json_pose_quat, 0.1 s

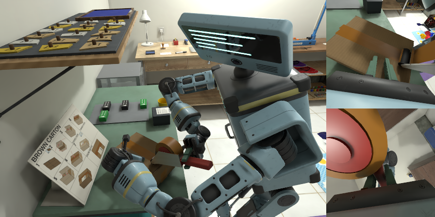R 296 162 212, 35 93 11, -30 22 -93, 23. L 501 51 120, -28 -70 -66, -93 37 -1, 20. Base. Camera 325 745 802, 7 -85 -51, -100 -6 -4
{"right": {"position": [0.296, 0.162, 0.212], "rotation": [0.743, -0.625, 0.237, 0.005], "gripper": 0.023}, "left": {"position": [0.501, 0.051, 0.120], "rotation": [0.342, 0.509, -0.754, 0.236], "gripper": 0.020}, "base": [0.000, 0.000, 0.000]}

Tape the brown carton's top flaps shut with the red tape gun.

{"right": {"position": [0.276, 0.177, 0.198], "rotation": [0.738, -0.638, 0.220, -0.014], "gripper": 0.000}, "left": {"position": [0.501, 0.052, 0.112], "rotation": [0.339, 0.511, -0.756, 0.231]}}
